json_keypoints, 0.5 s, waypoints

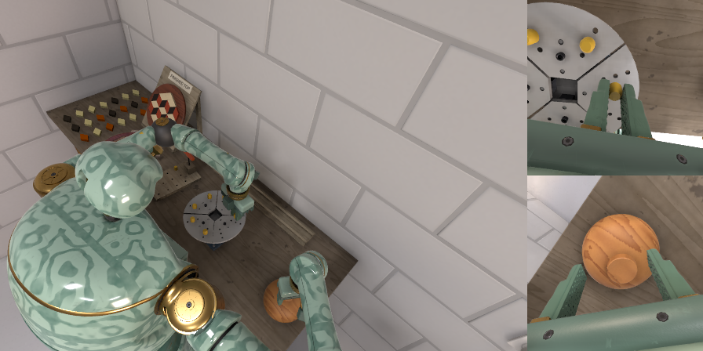R 320 -385 110, 0 0 -100, -72 69 0, 70. L 411 -88 160, 0 1 -100, -24 -97 -1, 15. Base. Camera -29 -420 992, 58 33 -75, 59 -80 10
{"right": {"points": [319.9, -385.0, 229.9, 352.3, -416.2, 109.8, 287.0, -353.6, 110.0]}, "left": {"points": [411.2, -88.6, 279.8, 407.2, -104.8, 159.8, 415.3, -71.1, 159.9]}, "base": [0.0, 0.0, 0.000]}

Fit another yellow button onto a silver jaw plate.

{"right": {"points": [320.0, -384.4, 230.2, 352.4, -415.6, 110.1, 287.2, -353.0, 110.3]}, "left": {"points": [411.5, -89.1, 263.3, 409.4, -99.0, 143.3, 414.1, -79.6, 143.3]}}
